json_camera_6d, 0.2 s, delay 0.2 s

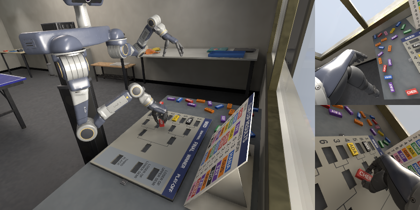R 21 92 947, 8 89 45, 99 -10 2, 10, tips 15 30 124, 16 66 125, 7 45 63, -10 43 56, -22 42 51. L 100 -335 1136, 7 89 44, -97 -4 25, 96, tips 15 12 123, 21 -106 124, 4 -106 125, -13 -107 122, -28 -104 102. Base. Camera 546, -7 -89 -44
{"right": {"position": [0.021, 0.092, 0.947], "rotation": [-0.061, -0.445, 0.893, 0.995, -0.101, 0.018], "gripper": 0.010, "thumb": [0.015, 0.030, 0.124], "index": [0.016, 0.066, 0.125], "middle": [0.007, 0.045, 0.063], "ring": [-0.010, 0.043, 0.056], "little": [-0.022, 0.042, 0.051]}, "left": {"position": [0.100, -0.335, 1.136], "rotation": [-0.238, 0.445, -0.863, -0.969, -0.043, 0.245], "gripper": 0.096, "thumb": [0.015, 0.012, 0.123], "index": [0.021, -0.106, 0.124], "middle": [0.004, -0.106, 0.125], "ring": [-0.013, -0.107, 0.122], "little": [-0.028, -0.104, 0.102]}, "base": [0.000, 0.000, 0.000]}

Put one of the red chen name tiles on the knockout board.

{"right": {"position": [0.002, 0.139, 0.860], "rotation": [0.088, -0.451, 0.888, 0.993, -0.026, -0.112], "gripper": 0.000, "thumb": [0.015, 0.041, 0.121], "index": [0.017, 0.054, 0.122], "middle": [0.007, 0.044, 0.063], "ring": [-0.010, 0.043, 0.056], "little": [-0.022, 0.042, 0.051]}, "left": {"position": [0.100, -0.334, 1.136], "rotation": [-0.239, 0.446, -0.863, -0.968, -0.042, 0.246], "gripper": 0.096, "thumb": [0.015, 0.012, 0.123], "index": [0.021, -0.106, 0.124], "middle": [0.004, -0.106, 0.125], "ring": [-0.013, -0.107, 0.122], "little": [-0.028, -0.104, 0.102]}, "base": [0.000, 0.000, 0.000]}
